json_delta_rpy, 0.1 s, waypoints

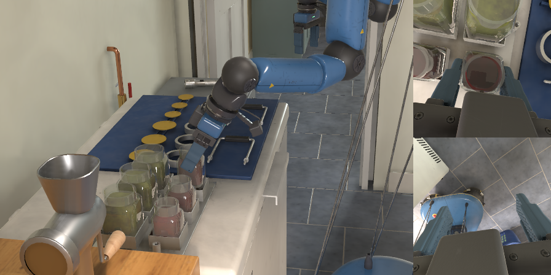R 506 -351 86, 0 0 -100, 0 -100 0, 94. L 256 580 92, 45 21 -87, 42 -91 0, 56. Base. Camera -558 1522 677, 58 -71 -40, -79 -62 -5

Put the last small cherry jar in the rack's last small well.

{"right": {"position": {"x": 0.3, "y": -0.8, "z": 0.3}}, "left": {"position": {"x": -0.5, "y": -1.0, "z": -6.8}, "rotation": {"roll": -0.1, "pitch": -0.2, "yaw": -0.3}, "grip": 0.47}, "base": {"forward": 0.2, "left": 0.0, "turn_left": 0.0}}
